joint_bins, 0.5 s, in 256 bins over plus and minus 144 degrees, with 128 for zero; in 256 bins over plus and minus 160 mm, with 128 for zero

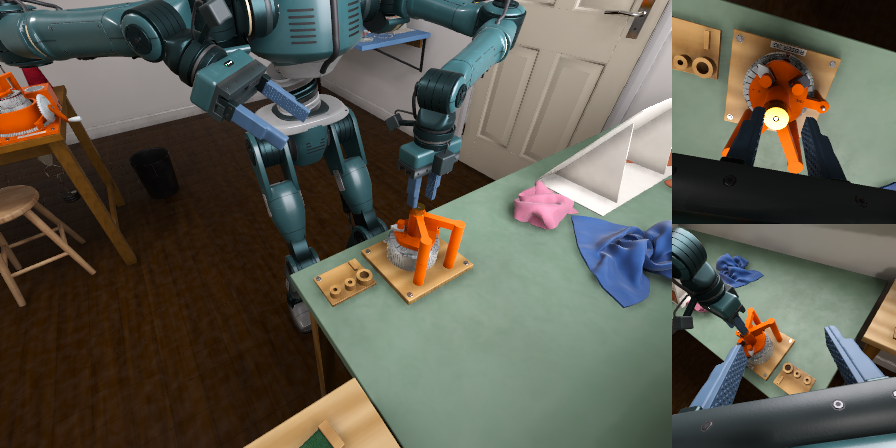R joints 80 92 -75 132 -82 37 -5, 428 -244 368, 61 57 -55, 68 -73 0, 80. L joints 82 12 -94 81 -96 83 -110, 473 -1 168, -2 0 -100, -2 100 0, 38. Torso joints 414. Base. Camera 852 -420 570, -66 38 -65, 52 85 -3

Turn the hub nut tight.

128 128 128 128 128 128 128 185 127 141 134 135 138 130 153 116 128 128 128 128
